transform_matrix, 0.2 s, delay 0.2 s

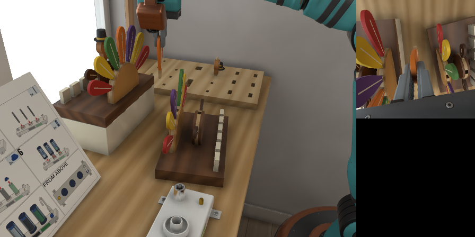R 733 11 264, 0 -1 -100, -99 -13 0, 7. Base. Camera 395 855 554, 27 -82 -51, -95 -33 3
matrix: 0.131 -0.991 -0.002 0.733 -0.991 -0.131 -0.011 0.011 0.010 0.003 -1.000 0.264; gripper: 0.007
base: 0.000 0.000 0.000

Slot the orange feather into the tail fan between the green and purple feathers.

matrix: 0.159 -0.987 -0.006 0.674 -0.987 -0.159 -0.002 0.111 0.001 0.007 -1.000 0.262; gripper: 0.000
